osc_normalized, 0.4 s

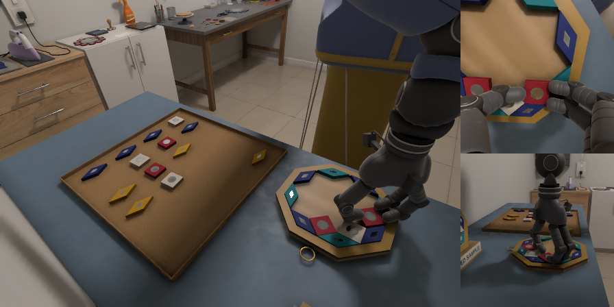R 710 69 25, 0 0 -100, -57 82 0, 33, tips 0 -29 159, 15 27 160, -15 27 160. Camera 1103 -26 461, -67 -38 -64, -46 89 -5

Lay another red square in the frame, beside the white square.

[0.002, 0.011, 0.002, 0.000, 0.000, 0.000, 0.76, 0.000, 0.000, 0.000, 0.000, 0.000, 0.000, 0.000, 0.010, 0.002]
